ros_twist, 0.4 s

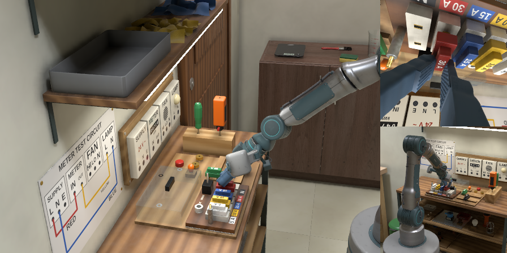R 561 -137 95, 63 -10 -77, 31 94 13, 13. Base. Camera 740 1211 984, -5 -89 -45, -100 8 -4

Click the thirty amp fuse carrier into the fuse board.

twist: {linear: {x: 0.000, y: 0.000, z: -0.009}, angular: {x: 0.00, y: 0.00, z: 0.00}}
gripper: {position: 0.000}
cmd_vel: {linear: {x: 0.000, y: 0.000}, angular: {z: 0.000}}
